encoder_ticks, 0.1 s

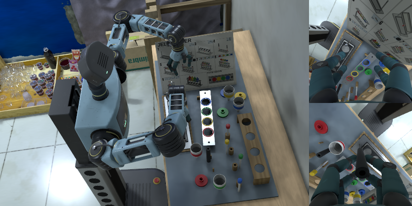R joints 114 9 -111 108 -69 67 130, 347 38 208, -3 2 -100, -76 65 3, 13, tips 19 -13 131, 19 16 131, -19 5 128, -19 -6 128. L joints 99 90 -93 126 -87 95 75, 362 356 240, 0 0 -100, 78 63 1, 67, tips 18 42 131, 19 -42 131, -19 -41 131, -19 42 131. Torso joints 742. Base. Camera 432 -915 1601, -12 61 -79, 99 1 -14
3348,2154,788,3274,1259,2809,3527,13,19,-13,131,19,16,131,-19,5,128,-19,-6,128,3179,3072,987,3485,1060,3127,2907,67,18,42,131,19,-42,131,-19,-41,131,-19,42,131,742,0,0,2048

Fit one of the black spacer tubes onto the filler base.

3343,2152,783,3273,1253,2803,3528,1,19,-1,126,19,-6,122,-19,-4,123,-19,2,123,3179,3072,987,3485,1060,3127,2907,67,18,42,132,19,-41,131,-19,-41,131,-19,42,131,742,0,0,2048
